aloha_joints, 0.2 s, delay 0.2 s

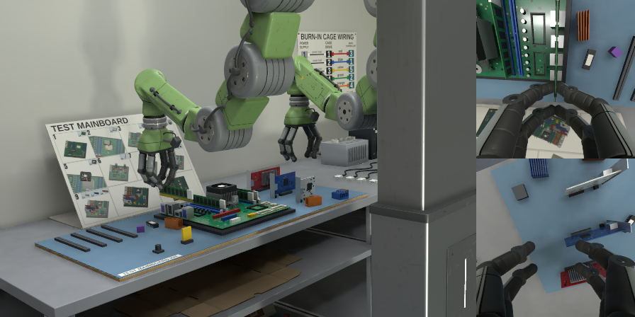R joints 18 1 40 75 113 156 19, 492 -334 980, 0 0 -100, 26 97 0, 56, tips 19 -36 146, 18 36 147, -18 36 147, -18 -36 147. L joints -7 21 14 77 132 136 48, 586 125 963, 9 -6 -99, -2 100 -6, 0, tips 19 6 147, 18 -7 147, -18 -6 145, -18 5 145. Torso joints 818. Base. Camera -613 969 1258, 72 -68 -16, -69 -72 -4
[-0.116, 0.375, 0.241, 1.346, 2.303, 2.375, 0.834, 0.00, 0.019, 0.006, 0.147, 0.018, -0.007, 0.147, -0.018, -0.006, 0.145, -0.018, 0.005, 0.145, 0.323, 0.021, 0.689, 1.312, 1.975, 2.724, 0.337, 0.44, 0.019, -0.036, 0.146, 0.018, 0.036, 0.147, -0.018, 0.036, 0.147, -0.018, -0.036, 0.147, 0.818, 0.000, 0.000, 0.000]

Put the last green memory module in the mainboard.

[-0.253, 0.404, 0.177, 1.318, 2.393, 2.266, 1.039, 0.00, 0.019, -0.012, 0.137, 0.018, 0.019, 0.131, -0.018, 0.017, 0.132, -0.018, -0.018, 0.132, 0.322, 0.021, 0.689, 1.312, 1.975, 2.724, 0.338, 0.44, 0.019, -0.036, 0.146, 0.018, 0.036, 0.147, -0.018, 0.036, 0.147, -0.018, -0.036, 0.147, 0.818, 0.000, 0.000, 0.000]
